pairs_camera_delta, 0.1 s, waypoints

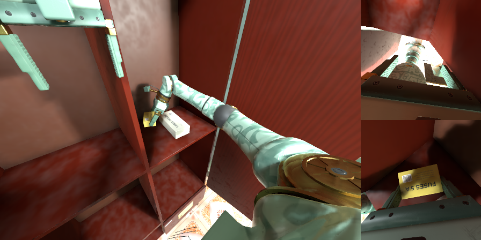R -154 -10 643, -52 75 41, -20 -57 80, 89. L -178 -83 226, 0 82 57, 78 -36 51, 110. Camera 443, 0 -82 -57

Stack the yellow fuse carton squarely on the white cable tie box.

R: position x=+75 y=-26 z=+11 rotation rx=-0.2 ry=-13.0 rz=-9.5 grip=-2 | L: position x=+0 y=+0 z=+0
